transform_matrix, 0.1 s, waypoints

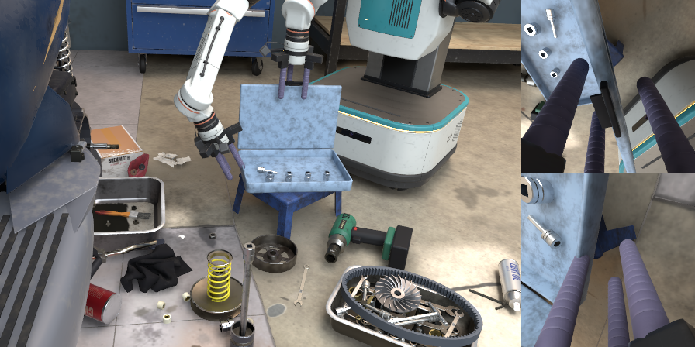R 654 -165 144, -33 33 -88, 93 29 -23, 40. L 459 -117 341, 0 0 -100, -71 -70 0, 62. Camera 1700 626 862, -73 -48 -48, -59 81 7
right matrix: -0.181 0.927 -0.330 0.654 0.895 0.294 0.335 -0.165 0.407 -0.234 -0.883 0.144; gripper: 0.040
left matrix: 0.704 -0.710 0.000 0.459 -0.710 -0.704 -0.001 -0.117 0.001 0.001 -1.000 0.341; gripper: 0.062

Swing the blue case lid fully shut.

right matrix: -0.181 0.926 -0.330 0.654 0.895 0.295 0.335 -0.165 0.408 -0.235 -0.882 0.144
left matrix: 0.717 -0.697 0.000 0.482 -0.697 -0.717 0.002 -0.091 -0.002 -0.002 -1.000 0.332
